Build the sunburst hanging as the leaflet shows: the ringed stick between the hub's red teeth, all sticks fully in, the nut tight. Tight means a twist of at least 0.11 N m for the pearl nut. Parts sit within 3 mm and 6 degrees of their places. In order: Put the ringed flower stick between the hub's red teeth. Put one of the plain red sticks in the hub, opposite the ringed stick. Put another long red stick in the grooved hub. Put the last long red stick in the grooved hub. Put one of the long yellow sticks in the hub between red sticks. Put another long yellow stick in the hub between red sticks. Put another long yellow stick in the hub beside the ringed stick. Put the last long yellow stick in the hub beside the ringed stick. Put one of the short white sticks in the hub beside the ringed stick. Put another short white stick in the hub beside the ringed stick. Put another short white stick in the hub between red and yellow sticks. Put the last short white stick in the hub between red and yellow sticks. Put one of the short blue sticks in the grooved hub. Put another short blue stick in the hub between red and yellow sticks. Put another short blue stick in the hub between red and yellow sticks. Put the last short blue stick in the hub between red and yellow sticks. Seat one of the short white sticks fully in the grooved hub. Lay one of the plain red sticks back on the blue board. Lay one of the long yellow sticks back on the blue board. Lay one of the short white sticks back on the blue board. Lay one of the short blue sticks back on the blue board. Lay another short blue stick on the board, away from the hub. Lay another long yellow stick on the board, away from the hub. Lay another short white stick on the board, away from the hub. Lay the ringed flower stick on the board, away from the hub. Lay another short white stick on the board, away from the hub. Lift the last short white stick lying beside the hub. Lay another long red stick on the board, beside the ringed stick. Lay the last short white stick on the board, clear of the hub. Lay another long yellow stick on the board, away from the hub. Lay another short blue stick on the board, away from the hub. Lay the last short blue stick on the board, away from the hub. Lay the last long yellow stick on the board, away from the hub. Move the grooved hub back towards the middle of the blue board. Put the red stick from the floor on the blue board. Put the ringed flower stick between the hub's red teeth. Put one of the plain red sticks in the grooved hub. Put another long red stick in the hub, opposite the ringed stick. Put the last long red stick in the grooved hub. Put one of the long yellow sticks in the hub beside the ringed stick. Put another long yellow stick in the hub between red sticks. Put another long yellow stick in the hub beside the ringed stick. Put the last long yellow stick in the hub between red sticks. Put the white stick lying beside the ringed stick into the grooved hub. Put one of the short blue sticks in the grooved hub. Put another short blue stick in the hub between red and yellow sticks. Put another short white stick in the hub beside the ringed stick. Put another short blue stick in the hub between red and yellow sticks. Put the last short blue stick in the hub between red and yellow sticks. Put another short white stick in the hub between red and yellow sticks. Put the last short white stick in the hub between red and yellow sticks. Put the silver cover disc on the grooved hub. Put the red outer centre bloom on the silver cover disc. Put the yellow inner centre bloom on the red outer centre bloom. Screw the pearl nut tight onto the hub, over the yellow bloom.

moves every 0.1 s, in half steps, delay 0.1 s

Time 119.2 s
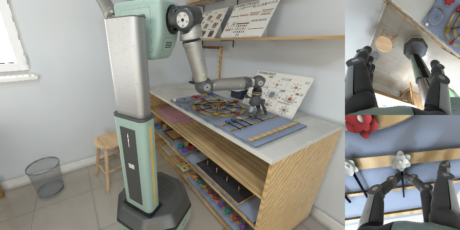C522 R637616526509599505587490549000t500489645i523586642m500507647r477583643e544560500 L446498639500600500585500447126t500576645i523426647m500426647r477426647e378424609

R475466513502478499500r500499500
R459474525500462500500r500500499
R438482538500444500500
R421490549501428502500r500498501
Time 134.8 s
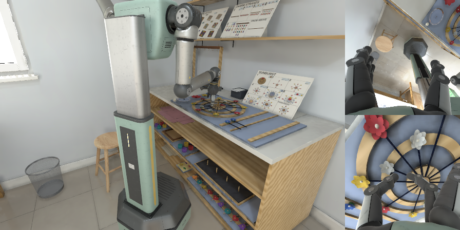C522 R576609563501599511519489598017t500482645i523603629m500517646r477603629e513564490 L446498639500600500585500447126t500576645i523426647m500426647r477426647e378424609

R554500390499550498500
R552500391499548498500
R552500391497550499500
R551500389498550501500
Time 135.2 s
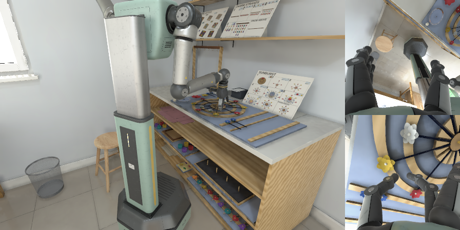C522 R587609539505599510554489584017t500482645i523603629m500517646r477603629e508563485 L446498639500600500585500447126t500576645i523426647m500426647r477426647e378424609

R551502389499550498500
R551508393499548498500
R545512403497542499500
R537510423497534499500
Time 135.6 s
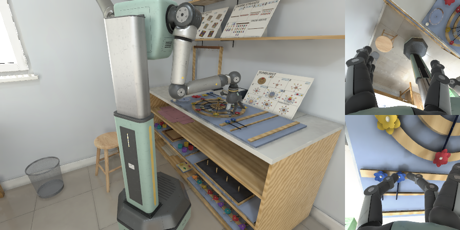C522 R598611516508599507579489560017t500482645i523603629m500517646r477603629e507563487 L446498639500600500585500447126t500576645i523426647m500426647r477426647e378424609

R528512444497526499500
R515516468500514500500
R507512483500506500500
hold
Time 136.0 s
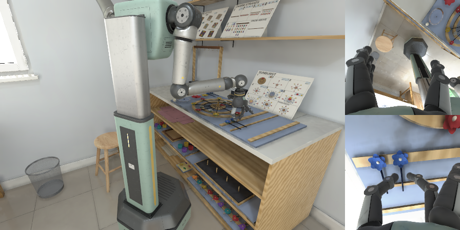C522 R602614508509599506587489549017t500482645i523603629m500517646r477603629e509563489 L446498639500600500585500447126t500576645i523426647m500426647r477426647e378424609

hold
R499500498
hold
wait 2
R500500500
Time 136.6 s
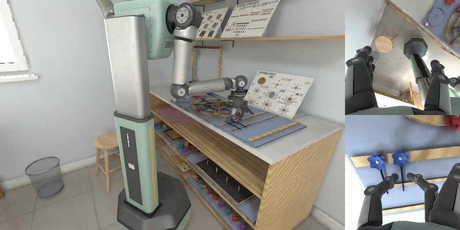C522 R602614508509599506587489549017t500482645i523603629m500517646r477603629e509563488 L446498639500600500585500447126t500576645i523426647m500426647r477426647e378424609

hold
hold
hold
R499512498t500503500m500497500
R498524496t500504500m500495500
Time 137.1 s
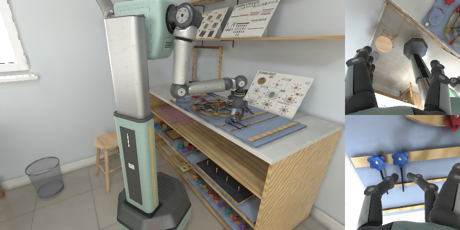C522 R602615508509599506587489549016t500482645i523603629m500517646r477603629e509563489 L446498639500600500585500447126t500576645i523426647m500426647r477426647e378424609

R498526496t500504500
R499520498t500504500m500495500
R499510498t500504500m500495500
Rt500504500m500495500
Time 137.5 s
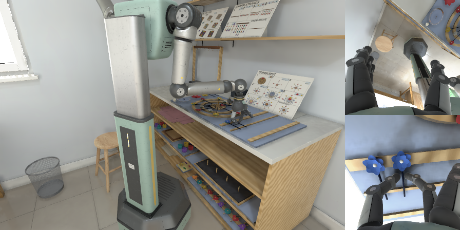C522 R602619508509599506587489549006t500487644i523603629m500511647r477603629e508563491 L446498639500600500585500447126t500576645i523426647m500426647r477426647e378424609

Rt500504500m500495500
R502502499t500504500m500495500
Rt500501499m500496498
Rt500504498i500497502m500491496r500497502
Rt500505498i500493506m500490495r500493506
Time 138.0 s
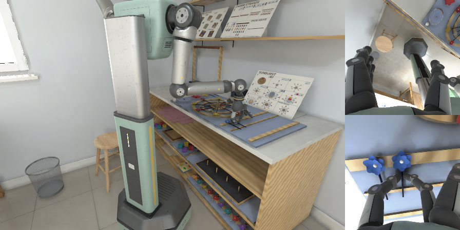C522 R602619508509599506587489549001t500489644i523601631m500508647r477601631e508563491 L446498639500600500585500447126t500576645i523426647m500426647r477426647e378424609

Rt500506498
Ri500494505r500494505
Ri500494505r500494505
Ri500494505r500494505
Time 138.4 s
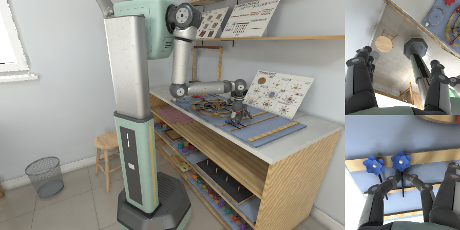C522 R602619508509599506587489549000t500489644i523595636m500507646r477595636e508563491 L446498639500600500585500447126t500576645i523426647m500426647r477426647e378424609

R501494497
R501484497
R502474499i500497502r500497502
R500468500500498500500
